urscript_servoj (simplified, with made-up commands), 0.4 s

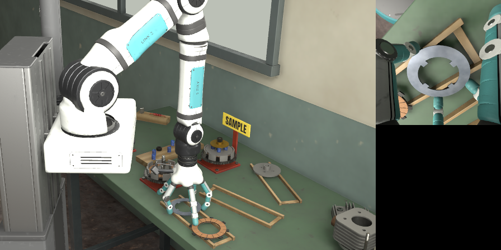R joints -36 49 132 1 -1 5, 321 192 19, 0 0 -100, 86 51 0, 96, tips 0 -56 146, 102 -33 138, 33 45 147, -33 45 147, -105 -34 136. Torso joints 785. Base. Camera 229 -1237 904, 6 92 -39, 100 -5 4
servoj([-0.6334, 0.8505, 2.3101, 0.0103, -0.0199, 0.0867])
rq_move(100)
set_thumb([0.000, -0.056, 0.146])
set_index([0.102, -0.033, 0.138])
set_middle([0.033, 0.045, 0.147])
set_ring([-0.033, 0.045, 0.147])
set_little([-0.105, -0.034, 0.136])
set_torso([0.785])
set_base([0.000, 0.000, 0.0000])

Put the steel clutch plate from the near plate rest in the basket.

servoj([-0.6697, 0.6795, 2.3774, 0.0098, 0.0834, 0.1282])
rq_move(124)
set_thumb([0.000, -0.053, 0.147])
set_index([0.106, -0.034, 0.135])
set_middle([0.031, 0.043, 0.147])
set_ring([-0.031, 0.042, 0.147])
set_little([-0.102, -0.033, 0.138])
set_base([0.000, 0.000, -0.0001])
